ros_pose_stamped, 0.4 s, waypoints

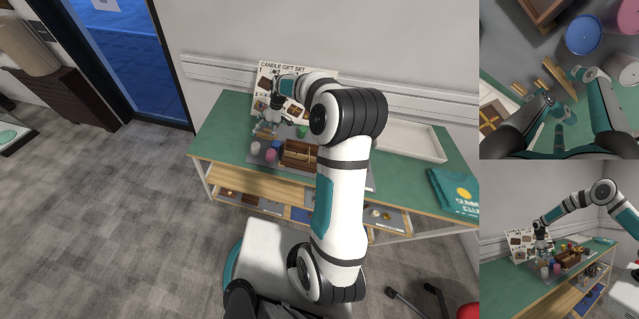R 636 213 83, 0 0 -100, 0 100 0, 139, tips 0 28 106, 29 -9 148, 59 81 141, -61 84 140, -29 -9 148. Base. Camera 11 207 697, 54 15 -83, 27 -96 0
pose: {position: {x: 0.6364, y: 0.2127, z: 0.0833}, orientation: {x: 0.002, y: 1.000, z: 0.000, w: 0.001}}
gripper: {position: 0.1385}
thumb: {thumb_x: 0.0000, thumb_y: 0.0284, thumb_z: 0.1064}
index: {index_x: 0.0288, index_y: -0.0094, index_z: 0.1482}
middle: {middle_x: 0.0589, middle_y: 0.0807, middle_z: 0.1408}
ring: {ring_x: -0.0610, ring_y: 0.0835, ring_z: 0.1396}
little: {little_x: -0.0290, little_y: -0.0094, little_z: 0.1483}
base: {forward: 0.0000, left: 0.0000, turn_left: 0.000}

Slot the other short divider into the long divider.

gripper: {position: 0.1081}
thumb: {thumb_x: 0.0000, thumb_y: 0.0281, thumb_z: 0.1019}
index: {index_x: 0.0179, index_y: -0.0058, index_z: 0.1465}
middle: {middle_x: 0.0443, middle_y: 0.0604, middle_z: 0.1488}
ring: {ring_x: -0.0465, ring_y: 0.0631, ring_z: 0.1492}
little: {little_x: -0.0170, little_y: -0.0061, little_z: 0.1462}
